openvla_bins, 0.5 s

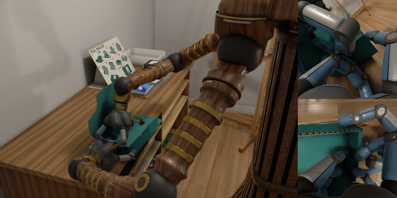R -146 220 1305, -12 98 16, -92 -5 -39, 14, tips 0 0 178, 34 0 131, 0 34 131, -34 0 132. L -139 220 1302, 38 -11 92, 92 17 -36, 155, tips 0 74 180, -27 0 107, -2 -100 178, 16 0 138. Base. Camera 803, 0 -90 -43

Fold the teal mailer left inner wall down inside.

129 130 132 128 128 128 0 128 130 127 127 128 127 128 128 128 128 128 128 128 128 128 128 128 128 183 128 120 125 128 128 128 131 129 129 128 128 127 128 128 128
